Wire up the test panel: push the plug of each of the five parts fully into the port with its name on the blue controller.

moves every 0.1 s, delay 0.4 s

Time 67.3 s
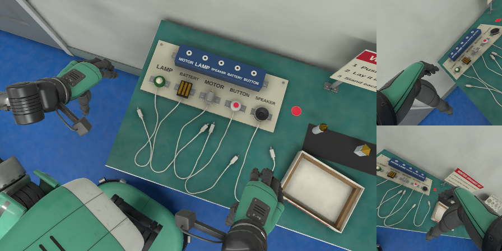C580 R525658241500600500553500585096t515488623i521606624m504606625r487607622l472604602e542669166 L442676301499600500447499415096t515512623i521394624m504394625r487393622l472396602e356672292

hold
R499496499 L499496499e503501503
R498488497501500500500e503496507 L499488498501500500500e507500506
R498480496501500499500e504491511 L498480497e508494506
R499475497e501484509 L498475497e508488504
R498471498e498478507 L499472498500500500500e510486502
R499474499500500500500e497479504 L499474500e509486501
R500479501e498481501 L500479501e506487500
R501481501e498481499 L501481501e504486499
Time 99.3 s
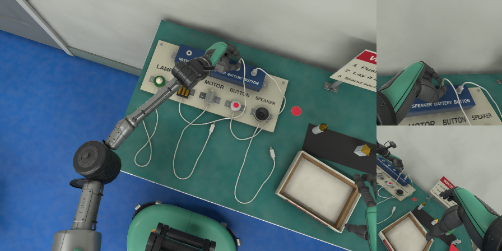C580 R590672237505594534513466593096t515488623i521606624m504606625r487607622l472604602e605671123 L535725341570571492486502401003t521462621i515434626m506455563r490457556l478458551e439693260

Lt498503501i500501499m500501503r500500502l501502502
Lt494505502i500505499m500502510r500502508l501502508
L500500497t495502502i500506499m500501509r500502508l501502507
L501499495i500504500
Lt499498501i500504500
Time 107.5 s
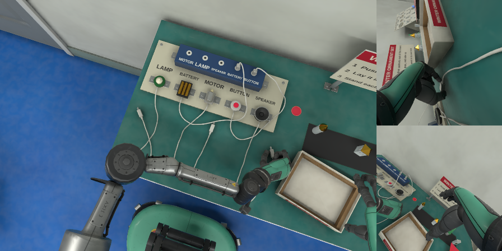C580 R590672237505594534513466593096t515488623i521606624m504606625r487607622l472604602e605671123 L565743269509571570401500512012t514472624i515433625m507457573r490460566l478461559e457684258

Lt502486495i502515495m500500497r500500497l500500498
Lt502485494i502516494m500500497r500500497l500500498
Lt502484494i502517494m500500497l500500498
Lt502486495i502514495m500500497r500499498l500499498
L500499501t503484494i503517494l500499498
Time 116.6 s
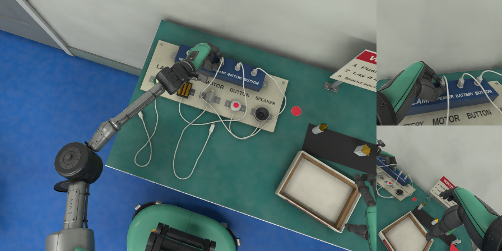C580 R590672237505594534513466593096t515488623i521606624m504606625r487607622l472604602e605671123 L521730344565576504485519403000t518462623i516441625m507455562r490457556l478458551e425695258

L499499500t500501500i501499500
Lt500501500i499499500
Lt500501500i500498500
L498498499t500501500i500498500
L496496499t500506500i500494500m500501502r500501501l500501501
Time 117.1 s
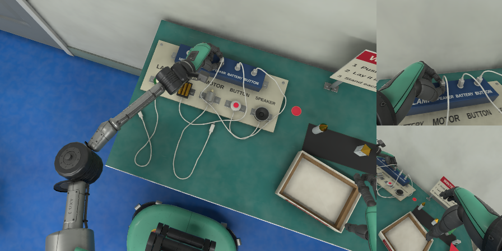C580 R590672237504594534513466593096t515488623i521606624m504606625r487607622l472604602e605671123 L521730344565576505485519403000t517463624i517441626m507455562r490457556l478458551e425695258

L492490499500500501500t499508500i499493500m500501506r500503503l500500503
L488483498501501502500i499495500r500502506l500501503
L484474494504503506500t499504500i499499500m499500506r500501504l501502506
L478468489506506511500t499502500m499500506r500500503
L471466483510509516500t499501500r500500502l500500503
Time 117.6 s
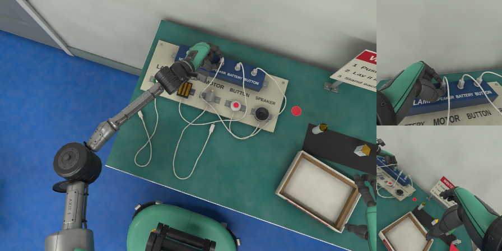C580 R590672237504594534513466593096t515488623i521606624m504606625r487607622l472604602e605671123 L520728344565576505485519403008t517468624i517436626m507456564r490458557l478459551e423694258

L466470476513511521500m500501503r500500502l500500502
L460478471514512524500m500500502r500500502l500500502e461477489
L457486468515513525500r500500502e459479485
L455495466515514526500i499500500r500500502e459484480
L454504465515514526500r500500502e461489477
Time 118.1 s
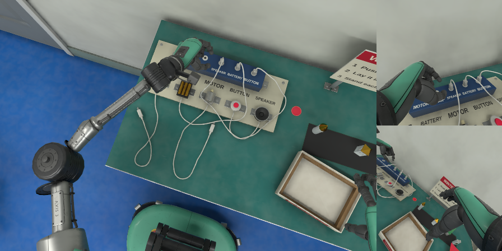C580 R590672237504594534513466593096t515488623i521606624m504606625r487607622l472604602e605671123 L508714338550586509471527408014t516473624i516433626m506456573r490460562l478460558e408686257

L455509465515514526500e462491473
L456517465515514527500e465494471
L458524467515513527500
L460531469515513526500
L466538473514513524500
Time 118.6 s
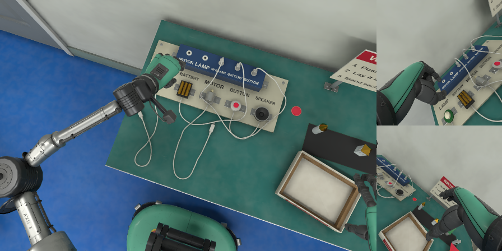C580 R590672237504594534513466593096t515488623i521606624m504606625r487607622l472604602e605671123 L483710321511595529438529428014t516473624i515433626m506456574r490460566l478461560e387678245

L472542477512511522500
L480540483510509518500
L487534489507507513500
L493524494504503507500
L497514498501501503500
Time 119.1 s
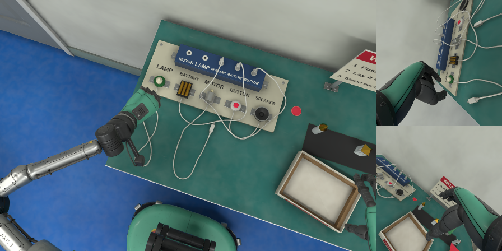C580 R590672237504594534513466593096t515488623i521606624m504606625r487607622l472604602e605670123 L461725306479580556413511452014t516473624i515432626m506456574r490460566l478461560e373677230

L500506499
hold
L500500500
hold
hold
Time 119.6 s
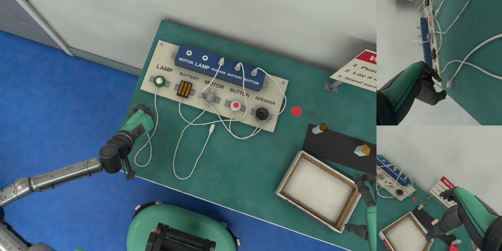C580 R590672237505594534513466593096t515488623i521606624m504606625r487607622l472604602e605670123 L456738302471571565408500460014t516473624i515432626m506456574r490460566l478461560e372680228

L501503501
L501506502
L501510502
L501511501
L501510501
L500507501
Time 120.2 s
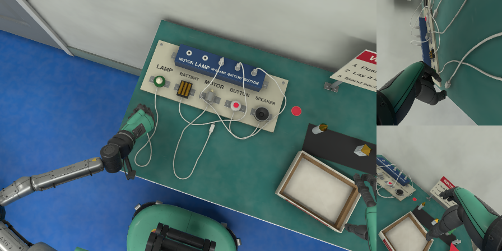C580 R590672237505594534513466593096t515488623i521606624m504606625r487607622l472604602e605670123 L456739302471571565408500460014t516473624i515432626m506456574r490460566l478461560e373680229

hold
hold
hold
Lt500498501i500504500
Lt501496501i501506500
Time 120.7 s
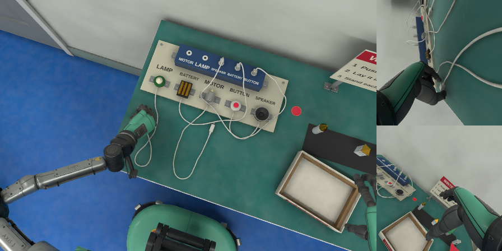C580 R590672237505594534513466593096t515488623i521606624m504606625r487607622l472604602e605670123 L456743303472571565408500460014t515473624i515433626m506456574r490460566l478461560e374682230

L499501500i501507500
L499501500t501494499i501508499
Lt500493499i501508499
Lt500493499i501508499
Lt500496500
Lt500501500i500504499
Lt501493498i502510497m500500499r500500499l501500499
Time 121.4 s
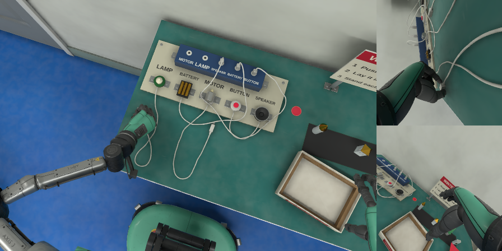C580 R590672237504594534513466593096t515488623i521606624m504606625r487607622l472604602e605670123 L456743303472571565408500460006t515468624i515439626m506456574r490460566l478461560e374682230

Lt502484494i503518493m500500497r500500497l501500497
Lt503478491i505523490
Li504523490m500500497r500500497
Lt502480492m500500497r500500497l500500498
Lm500500497l501500498
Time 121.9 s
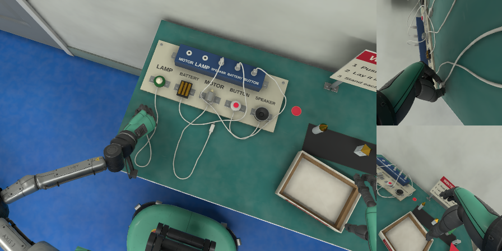C580 R590672237504594534513466593096t515488623i521606624m504606625r487607622l472604602e605670123 L457743303472571565408500460000t515464624i516442626m506456573r490460565l479461558e374682230

Li503524490m500500497r500500497l501499498
Lm500500497r500500497l500499498
L499502499
L499497500t504480492m500500497r500499497l500500498
L501490501499499498500
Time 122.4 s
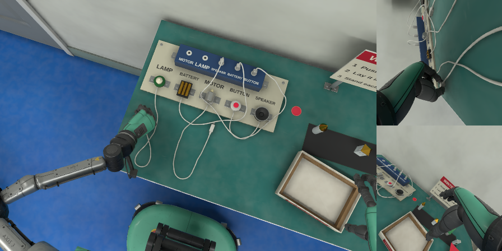C580 R590672237505594534513466593096t515488623i521606624m504606625r487607622l472604602e605670123 L456743303472570565408500460000t515463623i518442626m506456568r490460561l479460555e374682230

L504476505496496494500t503487495i503517493m500500497l500499498
L508464508492493490500t502492498i502511496r499499499
L514457514487490484500m500499498
L520455520484488479500r500498499l500499499e512490517
L527458526482486476500
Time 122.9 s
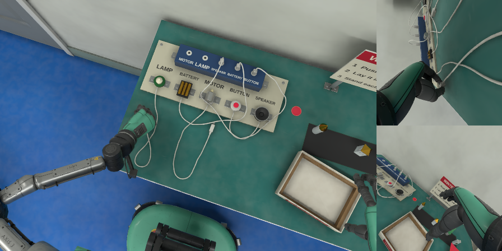C580 R590672237505594534513466593096t515488623i521606624m504606625r487607622l472604602e605670123 L457738304473574562410503457000t515463624i516442626m506456565r490459557l479460552e373680230

L531463529481485475500
L535471532481485475500
L537478535481485474500t502488496
L538487537481484474500t502486495i502513495
L539494537481484475500t502484494i502515494
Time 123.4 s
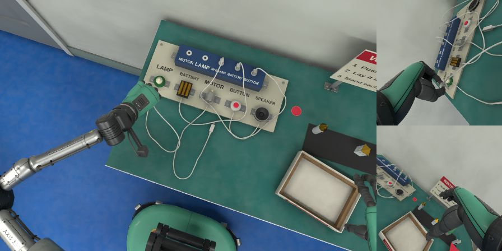C580 R590672237505594534513466593096t515488623i521606624m504606625r487607622l472604602e605671123 L470717314494594533427518435002t516465624i517443626m506455563r490457556l478458551e381677240

L538502537481485475500t502482494i502518493e540510522
L536510536482485475500t502481493i502520491e539511518
L533518534483485476500t503479491i504522490
L529526530484486478500
L521530524487488482500
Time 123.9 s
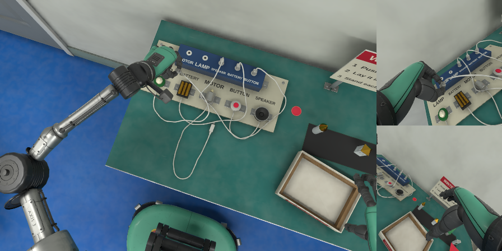C580 R590672237505594534513466593096t515488623i521606624m504606625r487607622l472604602e605671123 L492711333535594501458517411000t516464624i516443626m506455563r490457556l478458551e401680254

L514529518491491487500
L507522510495494493500
L503515505498497497500
Lt502482494i504519493
L500502500t501489497i502512496
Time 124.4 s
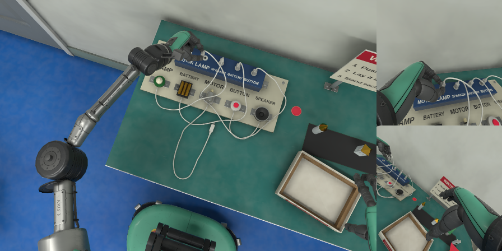C580 R590672237505594534513466593096t515488623i521606624m504606625r487607622l472604602e605671123 L507722347568573490483501401000t516464623i516443625m506455563r490457556l478458551e420689259

Lt501491498i501510497
Li498511496
hold
Lt502490497i502510496
hold
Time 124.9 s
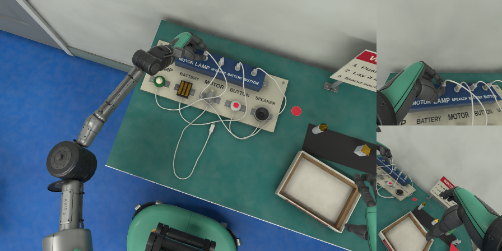C580 R590672237505594534513466593096t515488623i521606624m504606625r487607622l472604602e605671123 L508725348570571490486500401001t515465624i517443626m506455563r490457556l478458551e422691259

L500501500
L500503501500500499500
L501505501499500499500
L501506501499500499500
L500505500
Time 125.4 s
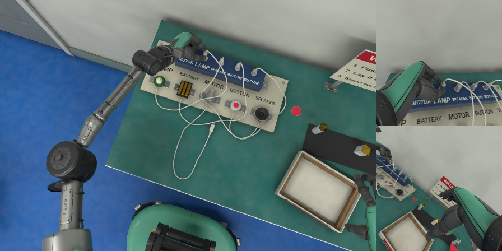C580 R590672237504594534513466593096t515488623i521606624m504606625r487607622l472604602e605671123 L508726349570571490486500401001t516465624i516442626m506455563r490457556l478458551e422691259

L500504500
L500503500
L500503500
L500503500t501489496i501511496
Lt501487495i502513495
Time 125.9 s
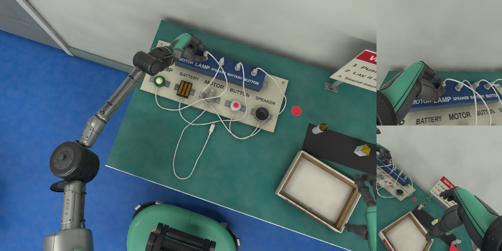C580 R590672237505594534513466593096t515488623i521606624m504606625r487607622l472604602e605671123 L508728349571570490486500401001t516465624i517443625m506455563r490457556l478458551e423693259

Lt501484494i502516494
Lt501482493i503518493
Lt501480493i503520492
Lt502479492i504522491
Lt502472487i505528486
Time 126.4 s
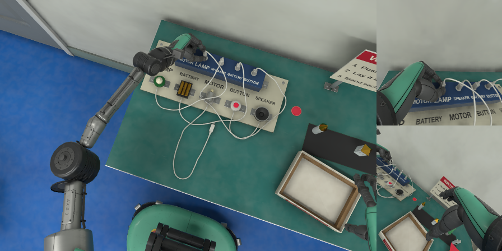C580 R590672237505594534513466593096t515488623i521606624m504606625r487607622l472604602e605671123 L508729349571570490486500401001t516464624i516443625m506455563r490457556l478458551e423693259

L501503499501500501500t503470485i506531483
L501504498502500502500t503469485
L501504498503500502500i506532483
L501505498
L501507499502500501500
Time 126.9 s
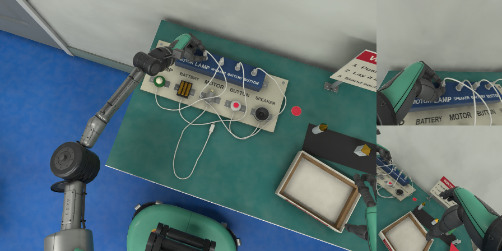C580 R590672237505594534513466593096t515488623i521606624m504606625r487607622l472604602e605671123 L508729349571570490486500401000t516463623i516443625m506455563r490457556l478458551e423693259

L501508499
L501510499500501502500
L501512499
L501512499500500501500
L500513499
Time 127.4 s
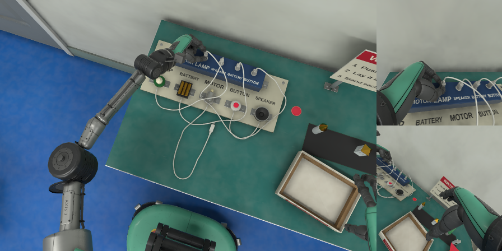C580 R590672237505594534513466593096t515488623i521606624m504606625r487607622l472604602e605671123 L508729349570571494486505401000t517463624i516443625m506455563r490457556l478458551e422693258

L500514499
L501516499499500502500
L501517499t500471486
L501518498
L502519498499501502500
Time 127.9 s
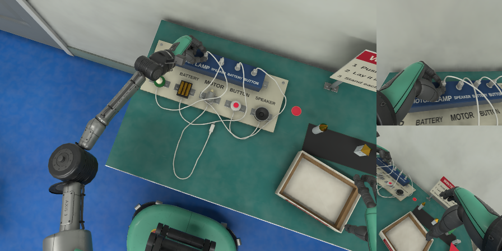C580 R590672237505594534513466593096t515488623i521606624m504606625r487607622l472604602e605671123 L508730349570571495486506401000t518463623i516443626m506455563r490457556l478458551e422694258

L502516498
hold
hold
L502514498500500502500
L502512498501500502500
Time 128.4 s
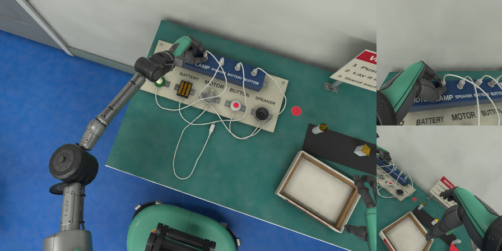C580 R590672237505594534513466593096t515488623i521606624m504606625r487607622l472604602e605671123 L508731349570571495486507401000t519462623i516442626m506455563r490457556l478458551e422695258

L501508498501501502500
L501503499
L500500500
L500497500499500501500t501471486e499493501
L500497500
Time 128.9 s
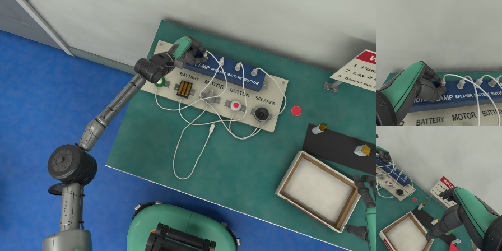C580 R590672237505594534513466593096t515488623i521606624m504606625r487607622l472604602e605671123 L508731349569572497486510401000t519462623i516442626m506455563r490457556l478458551e421695258

Lt501473488i506530485
Lt501472487i506531484
Lt502470485i507532482
Lt501477490i505525488
Lt500492497i501509497
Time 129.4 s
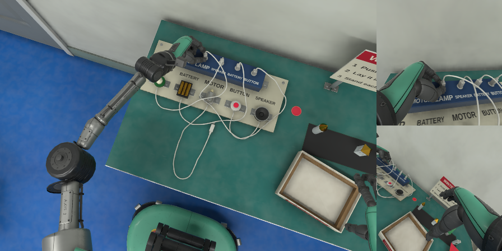C580 R590672237504594534513466593096t515488623i521606624m504606625r487607622l472604602e605671123 L508731349568573496486509401000t518463624i516443626m506455563r490457556l478458551e421693258

L499500500t500501500i500499500
Lt500501500i500499500
L499500499t500501500i500498500
L497498499t500501500i500498500
L495495500t499505500i499494500m500500502r500501501l500501501
L493487500501501501500t498508500i499492499r500501502
L491480498502502502500i499494499m500501507r500502506l501502505
L492472492507506504500i500497500m500503506r500501504l500501503
L495468486512511507500m500501507l501502506
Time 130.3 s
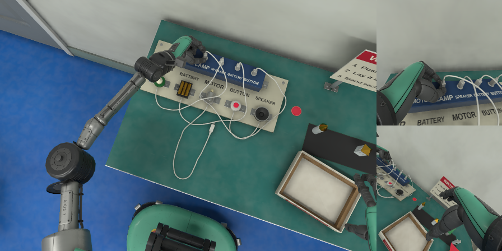C580 R590672237504594534513466593096t515488623i521606624m504606625r487607622l472604602e605671123 L507730349568573497486509401004t518466624i516439626m506455563r490457556l478458551e420693258

L500468478517516511500m500500505r500502503
L504472471521520514500t499500501i500501500r500502503l501501504
L507479464522522515500m500500502r500501503
L508486459523522515500e481491495
L510493457523522515500m500500501r500499501e482492494
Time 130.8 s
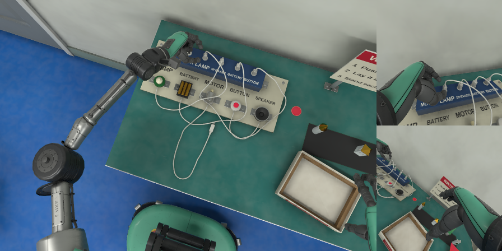C580 R590672237504594534513466593096t515488623i521606624m504606625r487607622l472604602e605671123 L504717345562579499473520406014t516473624i515432626m506457571r490459561l478461556e411688257

L510499456523522516500r500499501e485494494
L510505456523522516500r500499501
L510509457523522515500r499500501
L510515458522522515500
L510519460522522515500
